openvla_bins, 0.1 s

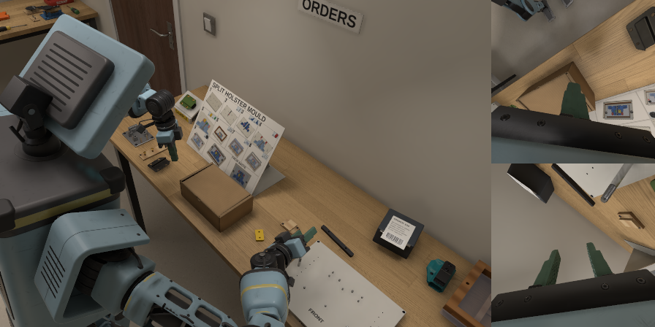R 180 210 1101, 63 -32 71, -64 31 71, 46. L -249 -22 1279, 11 82 57, 7 -57 82, 0. Base. Camera 1881, 3 -73 -68

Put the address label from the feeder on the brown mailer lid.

147 133 126 114 132 113 108 128 128 128 128 128 128 0 128 128 128
